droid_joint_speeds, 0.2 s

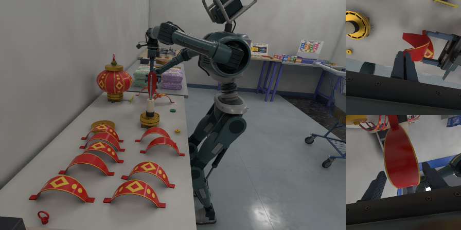R joints 56 58 -88 83 -1 65 58, 439 -166 945, 1 100 0, -100 1 0, 75. L joints 105 -3 -98 75 106 -85 76, 440 -96 1042, 1 0 -100, -1 -100 0, 2. Torso joints 419. Base. Camera 331 1190 1319, -3 -91 -41, -100 0 8

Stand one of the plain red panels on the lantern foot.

[0.00, 0.01, 0.00, -0.01, 0.00, 0.01, 0.00, 0.29, 0.00, 0.02, 0.00, 0.02, 0.00, 0.00, 0.00, 1.00, 0.000, 0.000, 0.000, 0.00]
